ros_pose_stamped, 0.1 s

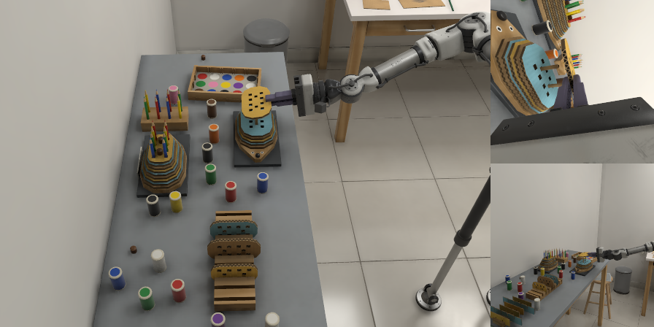R 775 -297 131, 99 -2 -17, 17 1 99, 6. Base. Camera 889 808 1032, -3 -69 -72, -100 4 0
pose: {position: {x: 0.7754, y: -0.2971, z: 0.1310}, orientation: {x: 0.543, y: 0.537, z: 0.449, w: 0.464}}
gripper: {position: 0.0063}
base: {forward: 0.0000, left: 0.0000, turn_left: 0.000}

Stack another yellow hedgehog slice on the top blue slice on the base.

pose: {position: {x: 0.7754, y: -0.2982, z: 0.1159}, orientation: {x: 0.543, y: 0.534, z: 0.454, w: 0.462}}
gripper: {position: 0.0069}
base: {forward: -0.0001, left: 0.0000, turn_left: 0.000}
